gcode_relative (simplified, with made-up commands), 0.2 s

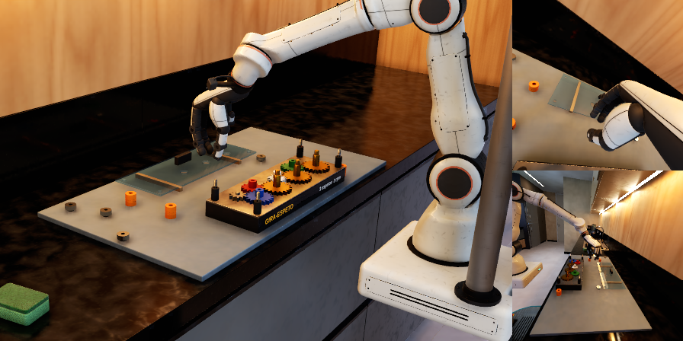R 653 78 127, -2 0 -100, 96 -28 -2, 25, tips 22 43 177, 34 90 178, 9 90 178, -14 57 93, -30 55 84. Base. Camera -362 1471 736, 50 -79 -36, -83 -55 5

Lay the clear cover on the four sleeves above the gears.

G91 G1 X51.0 Y-27.2 Z-12.6 A0.0 B0.0 C5.6 S25.2
